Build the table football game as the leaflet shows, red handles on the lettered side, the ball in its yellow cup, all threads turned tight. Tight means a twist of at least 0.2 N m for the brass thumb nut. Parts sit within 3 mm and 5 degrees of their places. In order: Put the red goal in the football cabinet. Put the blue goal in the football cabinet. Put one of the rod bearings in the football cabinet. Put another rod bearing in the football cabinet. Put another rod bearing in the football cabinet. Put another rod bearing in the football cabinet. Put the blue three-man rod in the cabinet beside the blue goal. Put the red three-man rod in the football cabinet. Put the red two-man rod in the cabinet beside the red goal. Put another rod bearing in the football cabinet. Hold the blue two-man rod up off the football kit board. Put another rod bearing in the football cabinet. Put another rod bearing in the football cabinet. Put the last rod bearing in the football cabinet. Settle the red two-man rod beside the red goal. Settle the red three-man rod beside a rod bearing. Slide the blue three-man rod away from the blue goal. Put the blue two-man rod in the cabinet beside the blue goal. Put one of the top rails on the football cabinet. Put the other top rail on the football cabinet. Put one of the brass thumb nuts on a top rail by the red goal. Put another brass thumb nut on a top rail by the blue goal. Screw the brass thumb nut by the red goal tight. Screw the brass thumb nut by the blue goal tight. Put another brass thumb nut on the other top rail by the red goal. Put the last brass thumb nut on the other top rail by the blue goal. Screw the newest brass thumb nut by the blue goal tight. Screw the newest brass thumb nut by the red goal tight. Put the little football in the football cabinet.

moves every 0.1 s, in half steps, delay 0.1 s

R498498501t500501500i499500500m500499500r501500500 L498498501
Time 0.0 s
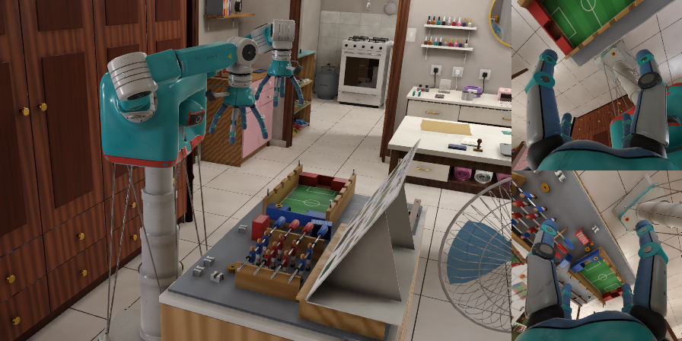C520 R490598588501600501520499598126t500427623i572500623m500572623r428500623e429557550 L520590669500600499481499402126t500573623i573500623m500427623r427500623e509550740

R503508498499504496500t500509500i491500500m500491500r509500500 L495498514500498500500
R512526496496508488500t500512500i488500500m500488500r512500500 L490498537500494500500
R520552493491514482500t500511500i489500500m500489500r511500500 L487506565500488500500
R528580491489520476500t500508499i490500499m500490499r510500499 L482520586500484500500
R532598489491522472500t500506500i489500500m500489500r511500500 L481528597500482500500
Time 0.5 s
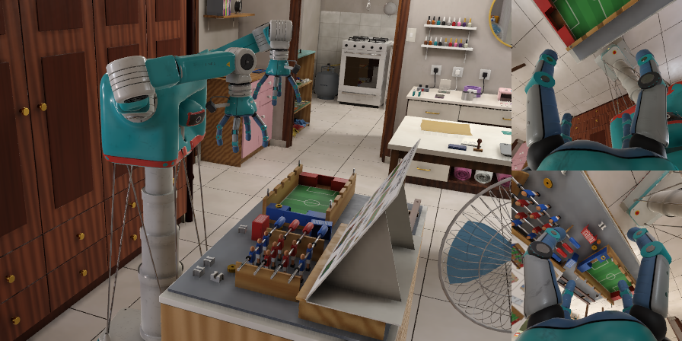C520 R494607587510599496527501596107t500440623i560500624m500560624r440500624e428559549 L518592679500600499487499401126t500573623i573500623m500427623r427500623e511549748

R533602488492522469500t500505500i489500500m500489500r511500500 L480530600500482500500
R532602486493522468500t500505500i488500500m500488500r512500500 L479532601501480502500
R532600489493522468500t500507500i491500500m500491500r509500500 L479532601501482502500
R530598490493516470500t500508500i496500500m500496500r504500500e521534494 L479532601501482502500
R527596492494510475500t500509500i497500500m500497500r503500500 L479534598501482502500
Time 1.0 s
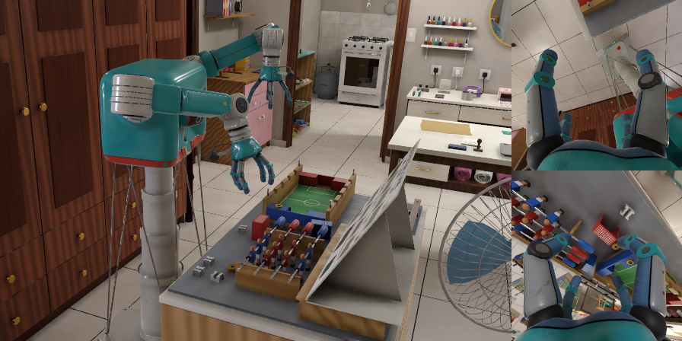C520 R504637583537591484547496588081t500450623i545500623m500545623r455500623e431569546 L513602708500600499506499400126t500573623i573500623m500427623r427500623e509553781

R518578494491496482500t500499500i495500499m500495499r505500499 L479534598500482500500e461512594
R509556496488482494500t500509499i479500496m500479496r521500496 L479534598500482500500e451512595
R502530499488480501500t500503500i499500500m500499500r501500500 L479534598501482502500e446516591
Rt500512499i490500499m500490499r510500499 L479536598501482502500
Rt500499500i510500501m500510501r490500501 L481536597500482500500
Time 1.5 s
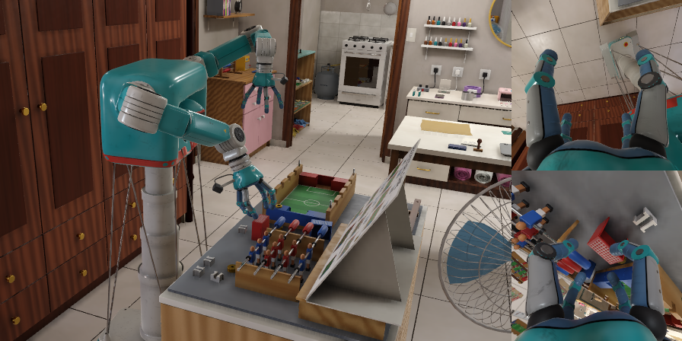C520 R507651583545588482538500592063t500458623i535500622m500535622r465500622e435575546 L508611732500600499521499402126t500573623i573500623m500427623r427500623e499557802

R497498500t500498500 L479538598502482499500
L481538597502482499500
L479538596501482502500
L483532583
L487524562500502500500
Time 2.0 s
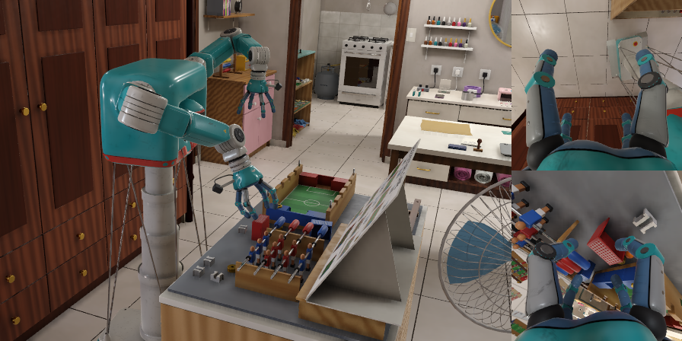C520 R507651583545588482538500592071t500457623i542500623m500542623r458500623e435575546 L503622759500600500537500407126t500573623i573500623m500427623r427500623e476562823

L492516539500516500500
L497508520500528500500
L499504508500536500500
L498504504500538500500
L497504502500536500500
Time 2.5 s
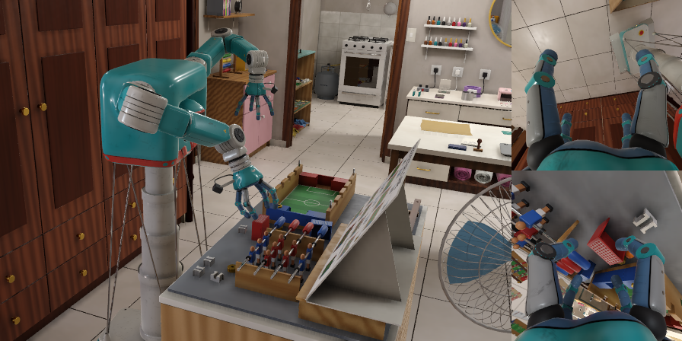C520 R507651583545588482538500592071t500457623i542500623m500542623r458500623e435575546 L502626766500600500512500401126t500573623i573500623m500427623r427500623e465563828

L498502501500536500500
L500502500500536500500
L500502500500534500500
L498500501500526500500
hold
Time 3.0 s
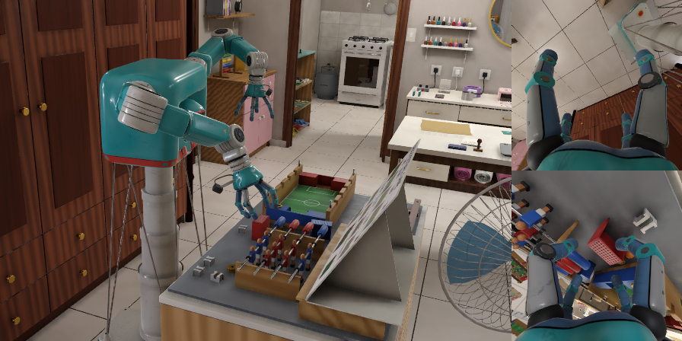C520 R507651583545588482538500592071t500457623i542500623m500542623r458500623e435575546 L502627766500600500483500401126t500573623i573500623m500427623r427500623e465563828

hold
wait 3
R500496500 L499496498
hold
R499496498 L498496501
R497496500
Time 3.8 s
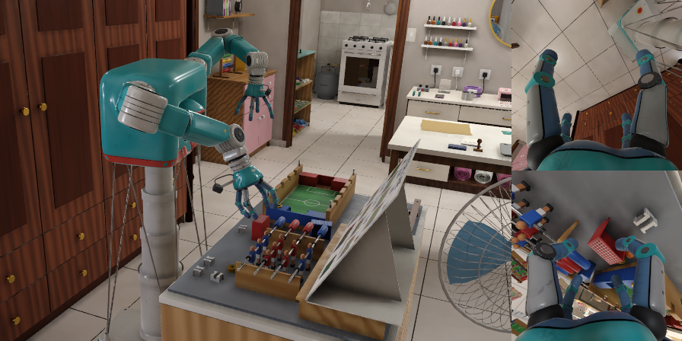C520 R507651583545588482538500592071t500457623i542500623m500542623r458500623e435575546 L502627766500600500481500402126t500573623i573500623m500427623r427500623e465563828

hold
hold
R502504503
R504516509499498498500
R504524509
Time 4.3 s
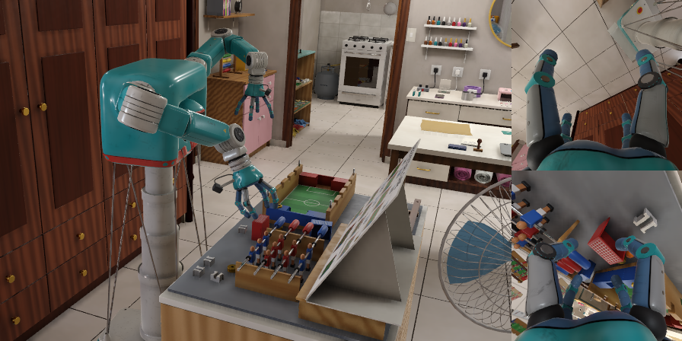C520 R507651583545588482538500592071t500457623i542500623m500542623r458500623e435575546 L502627767500600500481500402126t500573623i573500623m500427623r427500623e465563828

R502526506
R500524503
R498522501
R498516501
hold
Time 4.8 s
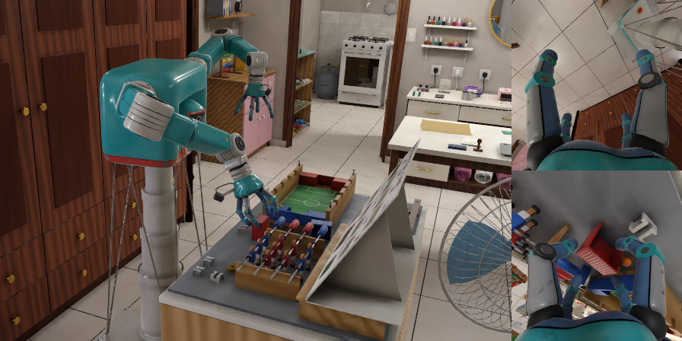C520 R508658584545587482538500593071t500457623i542500623m500542623r458500623e438580547 L502627767500600500481500402126t500573623i573500623m500427623r427500623e465563828

hold
Rt500501500i499500500m500499500r501500500
Rt500509500i491500500m500491500r509500500
Rt500503500i496500500m500496500r504500500
Rt500506499i491500499m500491499r509500499
Rt500505500i496500500m500496500r504500500
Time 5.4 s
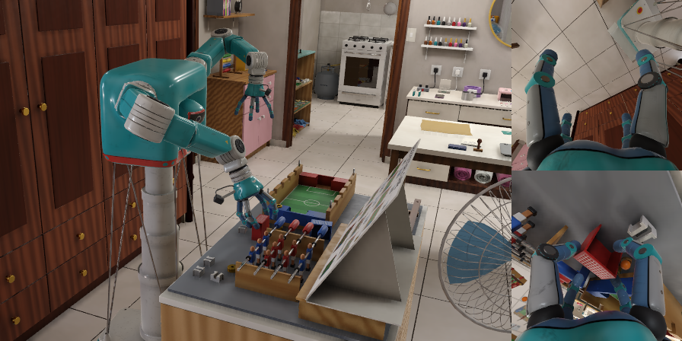C520 R508659584545587482538500593062t500463623i538500623m500538623r462500623e439580547 L502627767500600500481500402126t500573623i573500623m500427623r427500623e465563828

Ri496500500m500496500r504500500
Rt500501501i497500501m500500501r503500501
Rt500502500i497500500m500495500r503500500
Rt500504498i493500498m500491498r507500498
R499486498i494500498r506500498
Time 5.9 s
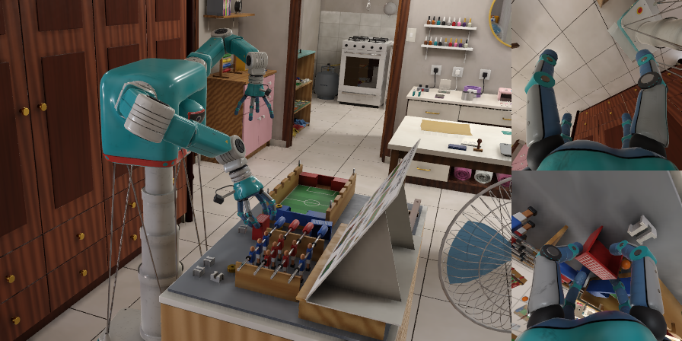C520 R508659584545587482538500593056t500465624i532500623m500535623r468500623e439580547 L502627767500600500481500402126t500573623i573500623m500427623r427500623e465563828

R499466498t500507498i493500498m500490497r507500498
R500450500m500491498
R500444503i497500500r503500500
R500444503500498503500
R502444506
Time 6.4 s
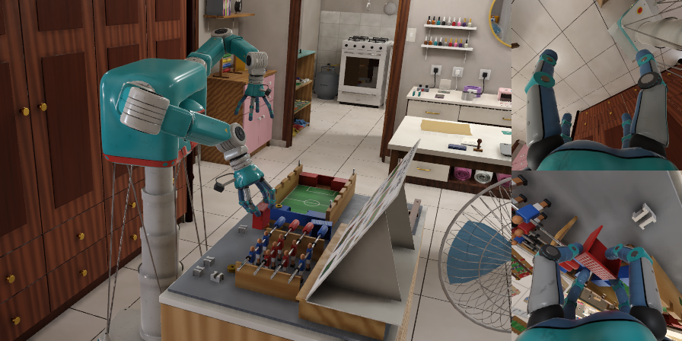C520 R508649584545587482537500593054t500466623i524500621m500533623r476500621e436576546 L502627767500600500481500402126t500573623i573500623m500427623r427500623e465563828

R507446512498492504500
R514452525496484505500
R522464536496476508500
R528478544494470509500
R531488547493466510500e546490518
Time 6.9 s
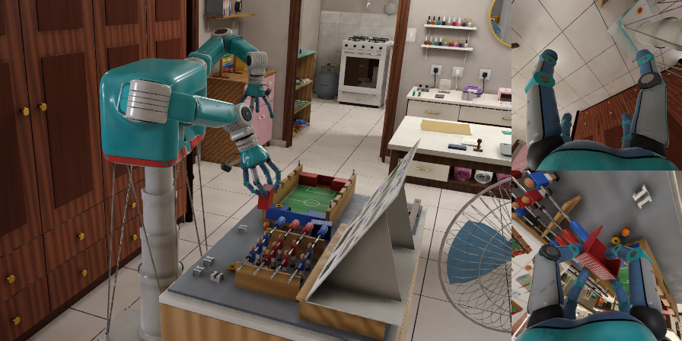C520 R512637590543589486524504597054t500466623i524500621m500533623r476500621e438571548 L502627767500600500481500402126t500573623i573500623m500427623r427500623e465563828

R531494547493466510500
R529496548494466509500
R529496548496466508500
R531494547495466506500
R529496548495466506500
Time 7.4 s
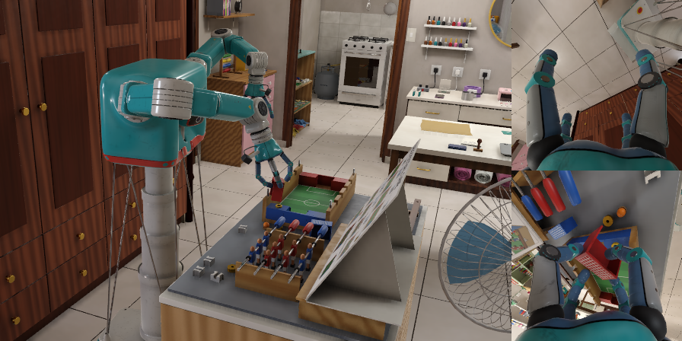C520 R520636603539592493491511599054t500466623i524500621m500534623r476500621e451570554 L502627766500600500481500402126t500573623i573500623m500427623r427500623e465563828

R529496548495466506500
R528496547496464505500
R528496547496464505500
R529496548496466505500
R531496547496466505500
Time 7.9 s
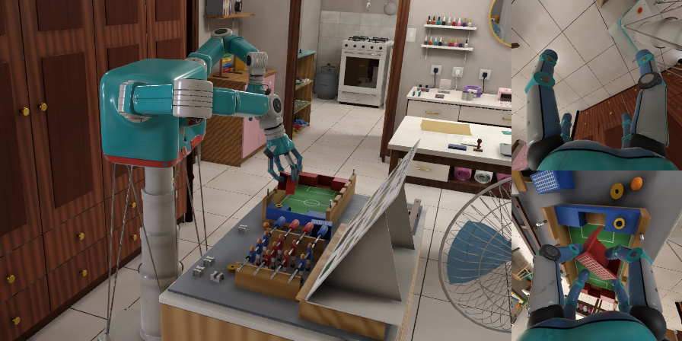C520 R528636616535594501459514590054t500466623i524500621m500534623r476500621e462571561 L502627766500600500481500402126t500573623i573500623m500427623r427500623e465563828

R531498547498464504500
R528498547498464501500
R528496547498464501500e534502535
R528496547497464502500
R529496548498464501500
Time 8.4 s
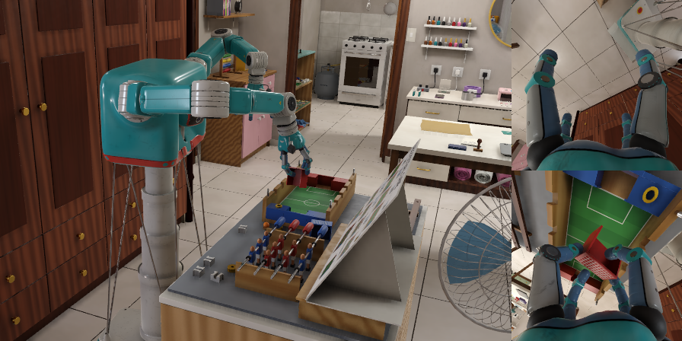C520 R536636629530595510431514571054t500466623i524500621m500534623r476500621e472572569 L502627766500600500481500402126t500573623i573500623m500427623r427500623e465563828

R529498548500466500500
R528500547500466500500
R528498547499464498500
R529498548499464498500
R529498548499464498500
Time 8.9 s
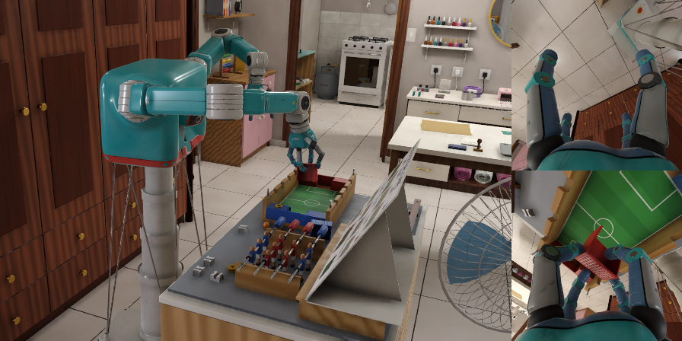C520 R544636642525595518412515545054t500466623i524500621m500534623r476500621e480576579 L502627767500600500481500402126t500573623i573500623m500427623r427500623e465563828

R528498547500464497500
R528498547502464496500
R528500547502464496500
R528500547502466496500
R529500546501466494500
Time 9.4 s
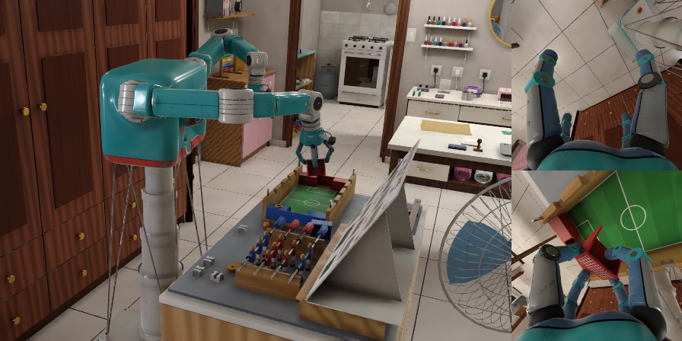C520 R552636655520594526402517513054t500466623i524500621m500534623r476500621e487580591 L502627767500600500481500402126t500573623i573500623m500427623r427500623e465563828

R529498548501464494500e521510557
R528498547502464493500
R528498547502464493500
R528500547502466493500
R520498537504474495500
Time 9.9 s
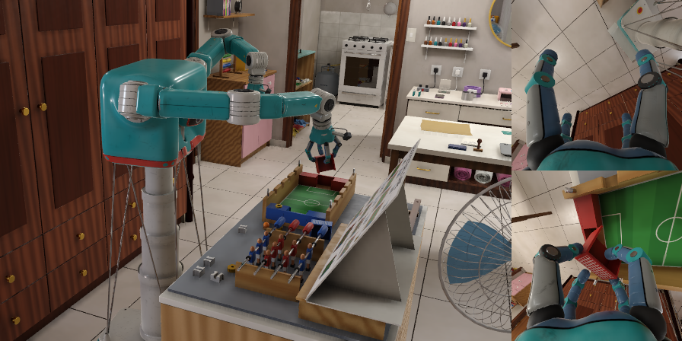C520 R560637668515593534404523481054t500466623i524500621m500534623r476500621e492585607 L502627766500600500481500402126t500573623i573500623m500427623r427500623e465563828

hold
hold
hold
R501498502
R508500514503502500500
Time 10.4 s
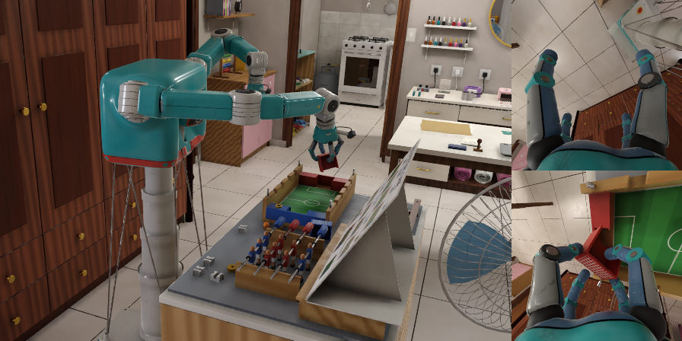C520 R562637672514592536407525474054t500466623i524500621m500534623r476500621e493586614 L502627766500600500481500402126t500573623i573500623m500427623r427500623e465563828

R514502525506506505500
R510504523507518510500
R505504514505528514500
R502504506505534514500
R500504503505534514500
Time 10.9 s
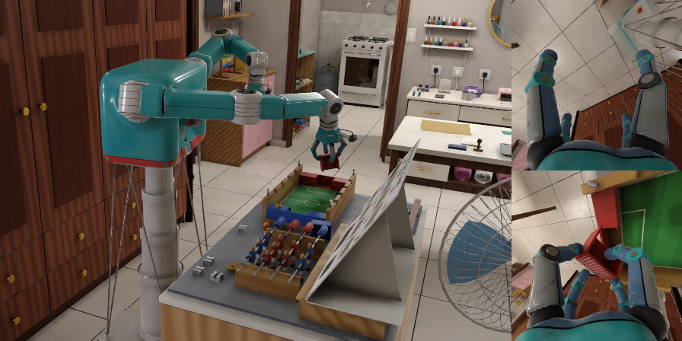C520 R565639676512591538402518489054t500466623i524500621m500534623r476500621e493588623 L502627767500600500481500402126t500573623i573500623m500427623r427500623e465563828

R500504500505534514500
R498504501505534514500
R498504501504534515500
R500504500504534515500
R498504501504532512500
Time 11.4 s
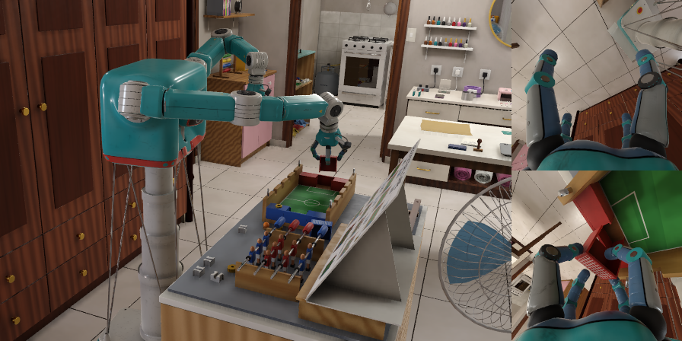C520 R565640676512591539402504522054t500466623i524500621m500534623r476500621e493589624 L502627766500600500481500402126t500573623i573500623m500427623r427500623e465563828

R497504500503530510500
R497500500503518508500e503494500
hold
R500496500500500500500
hold
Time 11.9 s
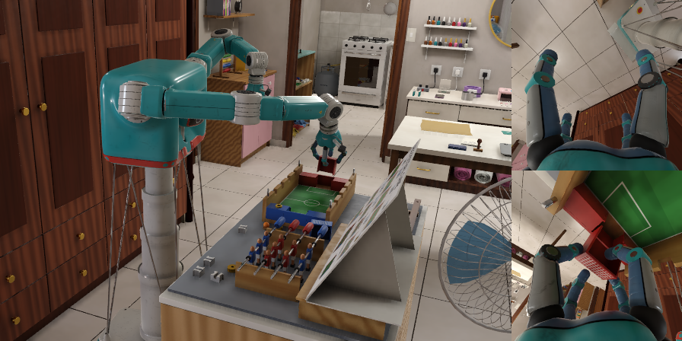C520 R565641677512591539408496538054t500466623i524500621m500534623r476500621e493589624 L502627767500600500481500402126t500573623i573500623m500427623r427500623e465563828

hold
R496506505
R494516509503500500500
R494520509
R498516504
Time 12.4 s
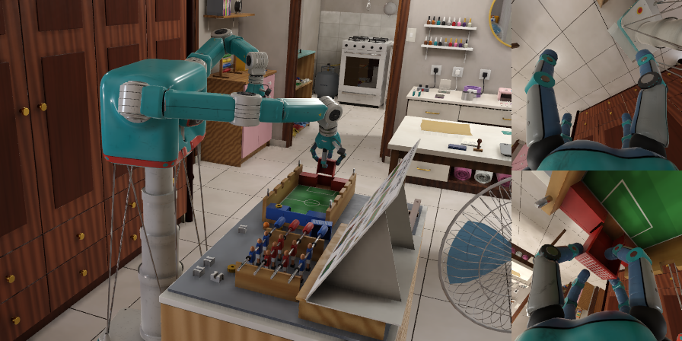C520 R565645678512591540408496538054t500466623i524500621m500534623r476500621e493591625 L502627767500600500481500402126t500573623i573500623m500427623r427500623e465563828

R502508503
R505500504
R501500502504500495500
R495504496507500490500
R493506490506500488500
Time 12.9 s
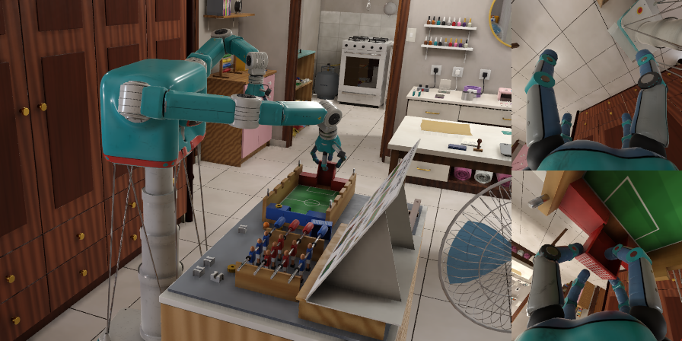C520 R566647678514590542407497538054t500466623i524500621m500534623r476500621e493592626 L502627767500600500481500402126t500573623i573500623m500427623r427500623e465563828

R492504493506500488500
R494500499 L498498501
hold
R498496501502500499500
hold
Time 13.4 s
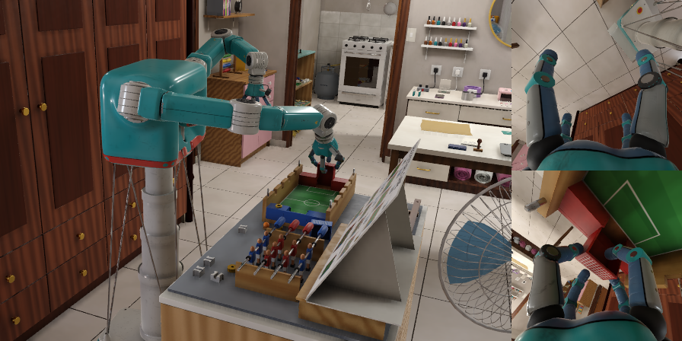C520 R565647677520587545407502538054t500466623i524500621m500534623r476500621e493593615 L502627766500600500481500402126t500573623i573500623m500427623r427500623e465563828

R497498500
hold
R499500498
R497508500
R498520501
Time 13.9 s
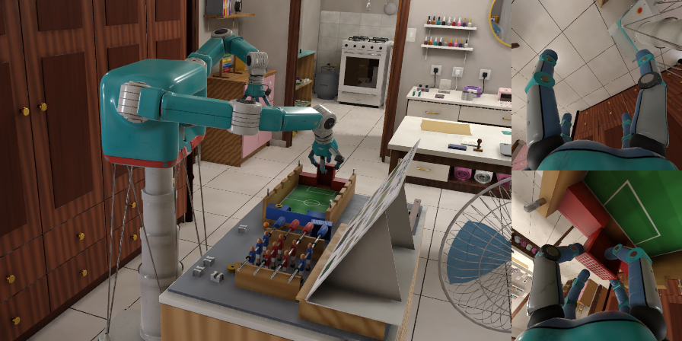C520 R564648677520587545407502538054t500466623i524500621m500534623r476500621e493594614 L502627766500600500481500402126t500573623i573500623m500427623r427500623e465563828

R498526501
R498524501
R497520500
R497514500
hold
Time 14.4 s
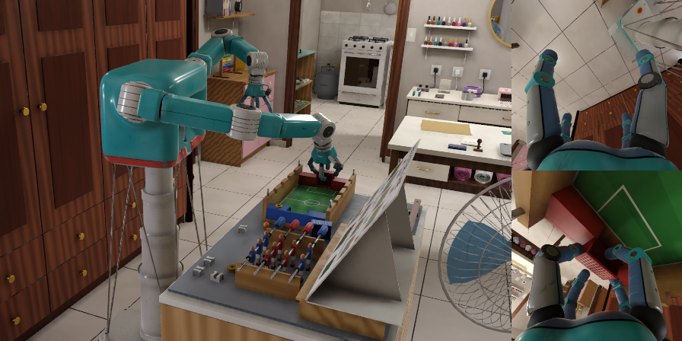C520 R564655677520587545407502538054t500466623i524500621m500534623r476500621e492598615 L502627766500600500481500402126t500573623i573500623m500427623r427500623e465563828

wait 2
Rt500503500m500495499
Rt500501500m500499500
Rt500499500i502500500m500502500r498500500
Rt500497500i503500500m500503500r497500500
Rt500496500i505500500m500504500r495500500
Rt500494500i511500501m500506500r489500501
Rt500497500i512500502m500504500r488500502
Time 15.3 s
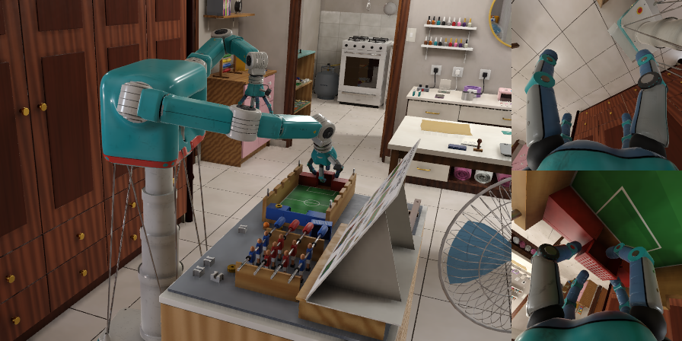C520 R564655677520587545407502538061t500462623i527500621m500537623r473500621e492598615 L502627766500600500481500402126t500573623i573500623m500427623r427500623e465563828

Ri510500502r490500502
Ri506500501r494500501
Ri503500500r497500500
R500486500i502500500r498500500
R499468498
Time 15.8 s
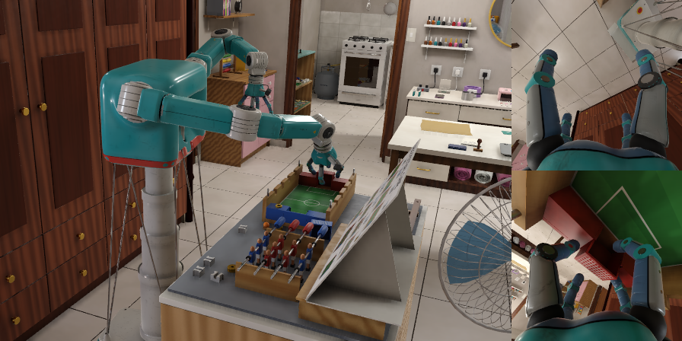C520 R564655677520587545407502538067t500460623i539500623m500540623r461500623e492598615 L502627766500600500481500402126t500573623i573500623m500427623r427500623e465563828

R499458486495504504500t500505500i496500500m500495500r504500500
R502464463490512510500
R505476444485520516500
R505486434483522518500t500503499i495500499m500496499r505500499
R505490431480524517500t500506498i491500498m500491498r509500498e503478510
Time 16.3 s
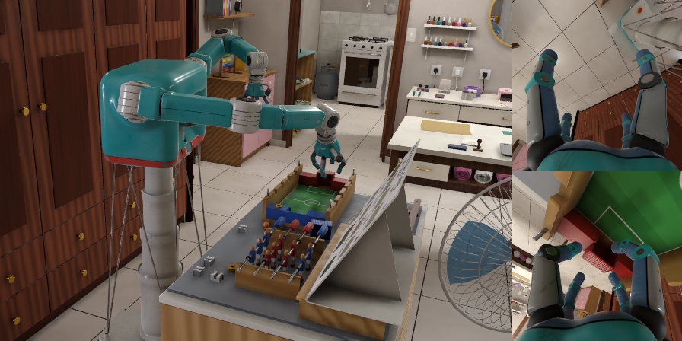C520 R565648668517592536412498547058t500464623i536500623m500536623r464500623e493592614 L502627766500600500481500402126t500573623i573500623m500427623r427500623e465563828

R506490428479524516500t500502500i497500500m500497500r503500500e504476515
R504490429479524516500t500499501i502500501m500501501r498500501
R503492428479526516500
R502492423478526514500
R500490420477526512500
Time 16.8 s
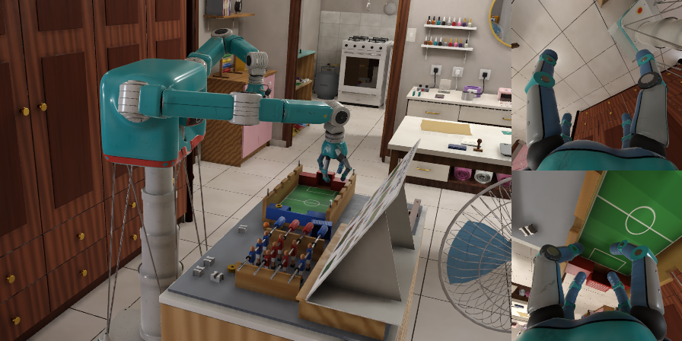C520 R567646648508598515426496567054t500466623i534500623m500533623r466500623e493588618 L502627766500600500481500402126t500573623i573500623m500427623r427500623e465563828

R495490414476526511500m500501500
R489492406477524510500
R484494399479522508500
R477496397480520507500
R473496400484516505500
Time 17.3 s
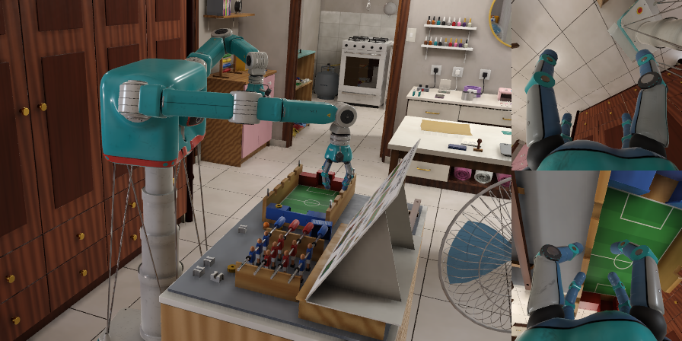C520 R565645622500600494442505582055t500466623i534500623m500535623r466500623e493587617 L502627766500600500481500402126t500573623i573500623m500427623r427500623e465563828

R467496402487512502500e482476403
R461498402491510502500e475474401
R457498402494508502500e471482409
R456498405494506502500e467484420
R457498407494506502500
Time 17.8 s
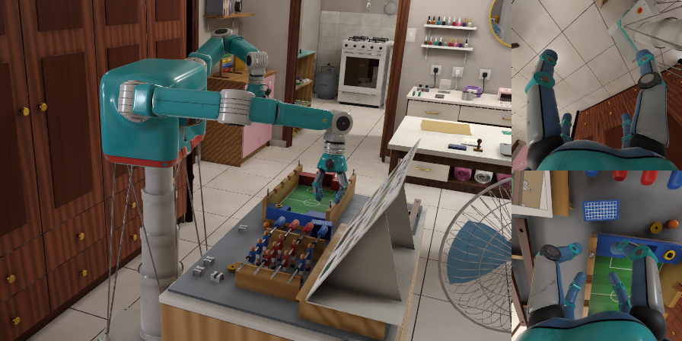C520 R555645596496599484451512586055t500466623i534500623m500535623r466500623e487582592 L502627766500600500481500402126t500573623i573500623m500427623r427500623e465563828

R465508424496502501500
R478526454497496502500
R490528480
R496514495
hold
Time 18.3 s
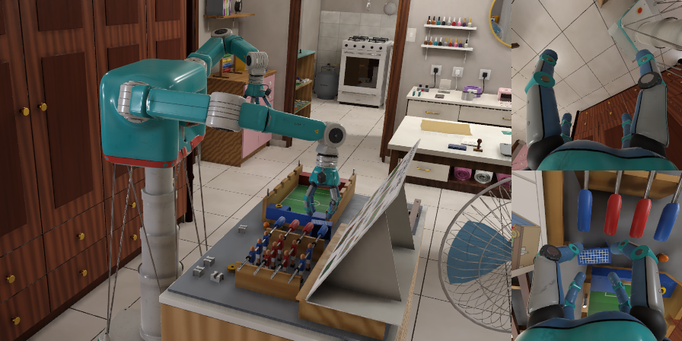C520 R549650581495598481451514586055t500466623i534500623m500535623r466500623e481583580 L502627766500600500481500402126t500573623i573500623m500427623r427500623e465563828

R498496501
hold
R503502500500498500500
R510512500
R512520499501498502500
R507524500
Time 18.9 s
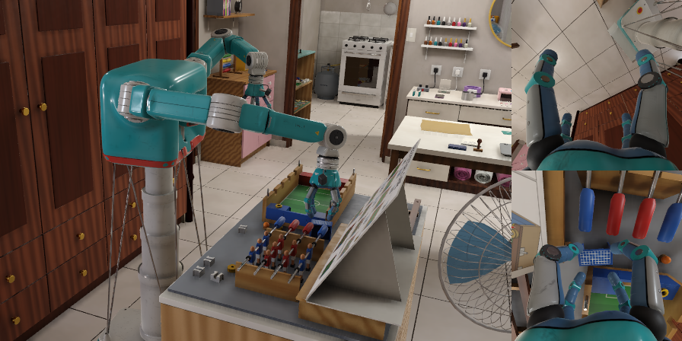C520 R550652581495598481450514585055t500466623i534500623m500535623r466500623e482584581 L502627766500600500481500402126t500573623i573500623m500427623r427500623e465563828

R503526500
R500522500
R498516501
hold
hold
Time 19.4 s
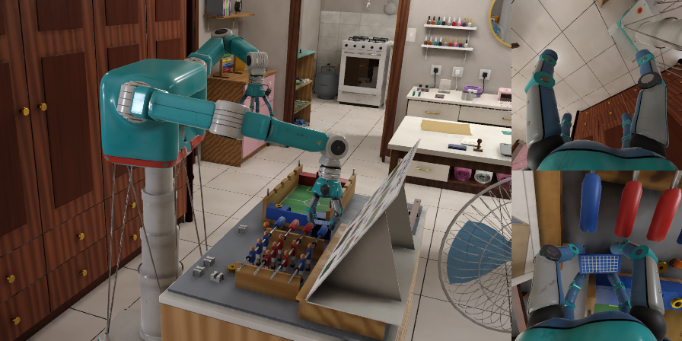C520 R551658581494598482449513585055t500466623i534500623m500535623r466500623e484589584 L502627766500600500481500402126t500573623i573500623m500427623r427500623e465563828

Rt500505500i496500500m500496500r504500500
Ri495500500m500495500r505500500
Rt500505500i495500500r505500500
Rt500505500i495500500m500495500r505500500
Rt500505500i495500500m500495500r505500500
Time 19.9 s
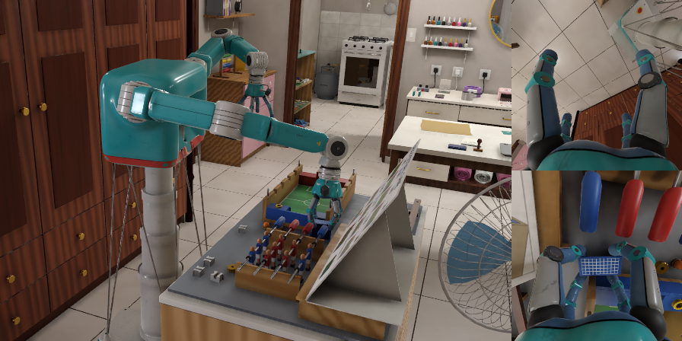C520 R551659581495598482449513585047t500470623i531500623m500531623r469500623e484589584 L502627766500600500481500402126t500573623i573500623m500427623r427500623e465563828

Rt500501500i498500500m500498500r501500500
R497498500t500504498i495500498m500495498r506500498
Rt500507497i490500496m500490496r512500496
R497496500
R498486501i492500498m500492498
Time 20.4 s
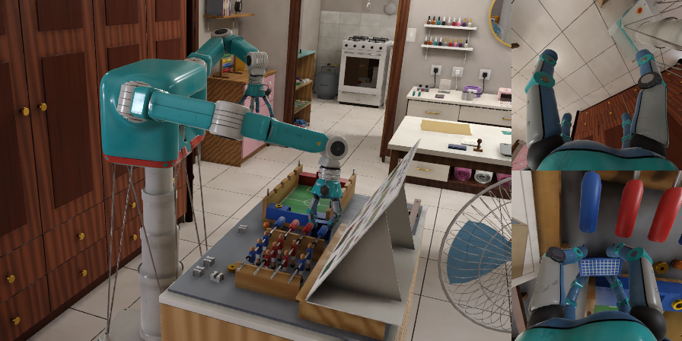C520 R551659581495598482449513585039t500474622i526500622m500527622r472500623e484589584 L502627766500600500481500402126t500573623i573500623m500427623r427500623e465563828

R500476500t500504499i496500500m500495499r510500497
R500472500i498500500
R498474501i499500500
R498482501
Rt500501500i500500501m499498499r506500498
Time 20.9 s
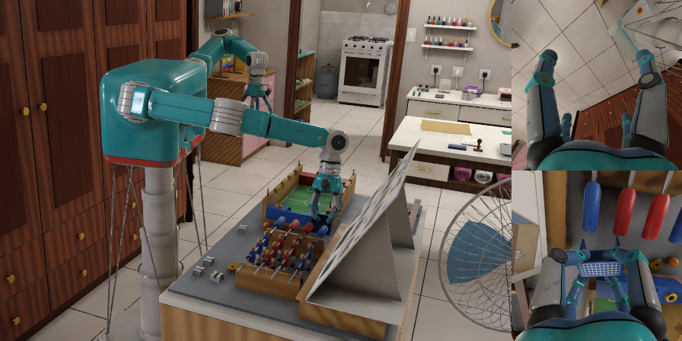C520 R551654581495598482449513585029t500479621i521500621m500521621r475500622e483587583 L502627766500600500481500402126t500573623i573500623m500427623r427500623e465563828

R498496501t500500501i501500500m499499499r505500498
Rt500499501i502500501m499499500
R497494500t500498501m499500500r503500499
R497476500499502498500i503500501m499501500r503500499
R498460501500508497500t500498501i503500501m499502501r502500500
